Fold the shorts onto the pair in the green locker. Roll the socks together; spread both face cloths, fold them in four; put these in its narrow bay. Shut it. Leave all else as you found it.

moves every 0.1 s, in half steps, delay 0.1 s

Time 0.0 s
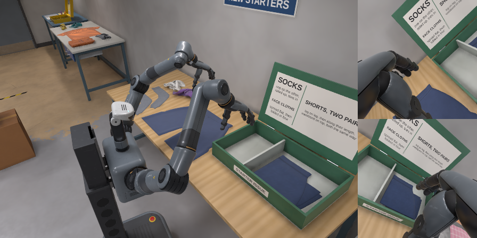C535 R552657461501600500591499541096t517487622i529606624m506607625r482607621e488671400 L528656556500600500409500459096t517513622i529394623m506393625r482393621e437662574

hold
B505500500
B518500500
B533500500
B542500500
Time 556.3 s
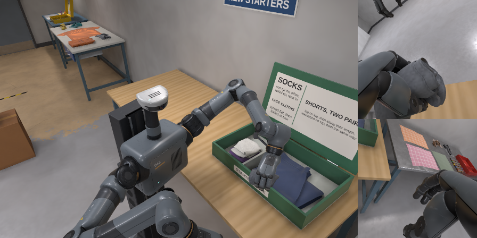C535 R515697348500600500599500487051t517513624i527580624m506581625r484581621e412692353 L576710425500600500552500585025t517473623i525432624m506432624r486437621e568655529

B507500500
B508500501
B509500501
B510500500
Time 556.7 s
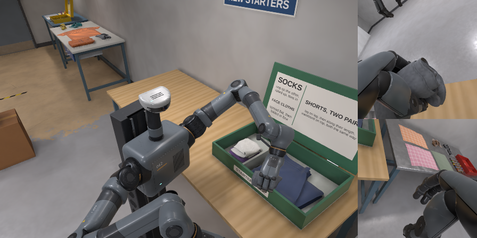C535 R518697345500600500599500487051t517513624i527580624m506581625r484581621e415692351 L579710423500600500552500585025t517473623i525432624m506432624r486437621e570655527

B510500500
B510500500
B510500500
B510500500
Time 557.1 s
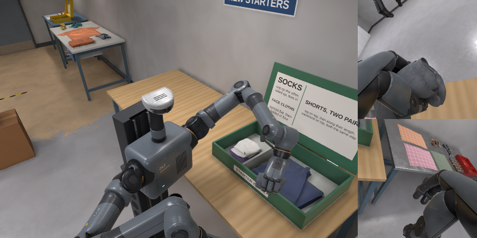C535 R521697342500600500599500487051t517513624i527580624m506581625r484581621e418692348 L582710420500600500552500585025t517473623i525432624m506432624r486437621e573655524

B510500500
B509500500
B507500500
B506500500
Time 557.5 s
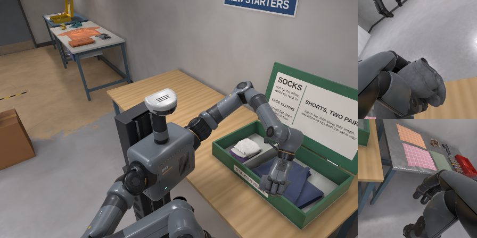C535 R524697340500600500599500487051t517513624i527580624m506581625r484581621e421692345 L585710417500600500552500585025t517473623i525432624m506432624r486437621e576655521

B505500500
B504500500
hold
hold
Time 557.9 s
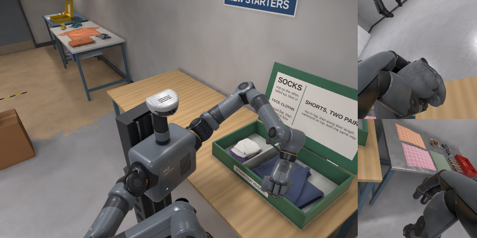C535 R525697339500600500599500487051t517513624i527580624m506581625r484581621e422692344 L586710416500600500552500585025t517473623i525432624m506432624r486437621e577655520

B501500500
B503500500
B505500500
B506500500
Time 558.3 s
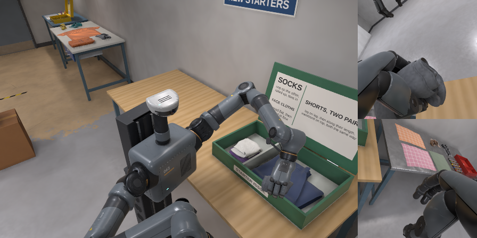C535 R526697338500600500599500487051t517513624i527580624m506581625r484581621e423692343 L587710416500600500552500585025t517473623i525432624m506432624r486437621e578655519

B507500500
B509500500
B510500500
B510500500
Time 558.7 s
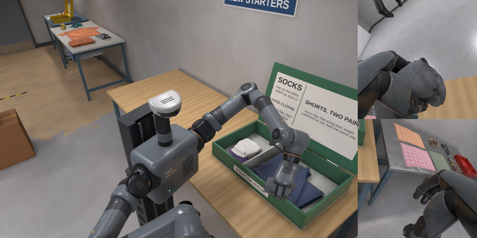C535 R528697336500600500599500487051t517513624i527580624m506581625r484581621e425692341 L589710413500600500552500585025t517473623i525432624m506432624r486437621e581655517

B510500500
B510500501
B510500501
B510500500
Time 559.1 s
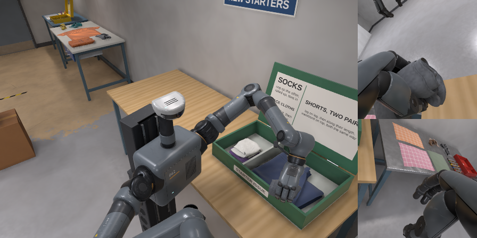C535 R532697333500600500599500487051t517513624i527580624m506581625r484581621e429692338 L593710410500600500552500585025t517473623i525432624m506432624r486437621e584655514

B510500500
B508500500
B507500500
B506500500
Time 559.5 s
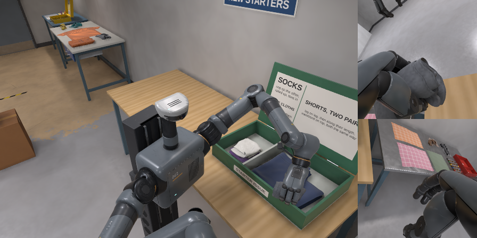C535 R535697330500600500599500487051t517513624i527580624m506581625r484581621e431692335 L595710408500600500552500585025t517473623i525432624m506432624r486437621e586655512

B505500500
hold
hold
B501500500
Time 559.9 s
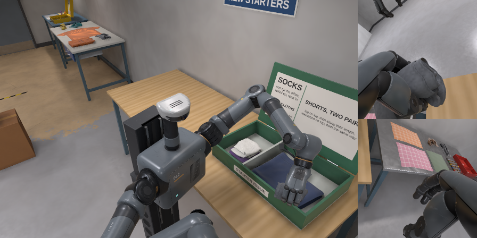C535 R536697329500600500599500487051t517513624i527580624m506581625r484581621e432692334 L596710407500600500552500585025t517473623i525432624m506432624r486437621e587655511

B503500500
B505500500
B506500500
B507500500
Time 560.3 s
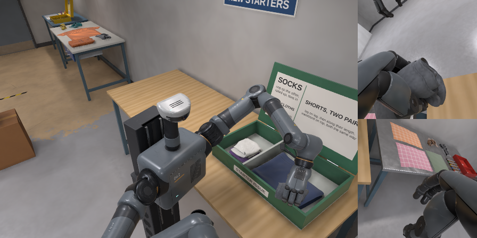C535 R537697328500600500599500487051t517513624i527580624m506581625r484581621e434692333 L598710406500600500552500585025t517473623i525432624m506432624r486437621e589655510

B509500500
B510500500
B510500500
B510500500
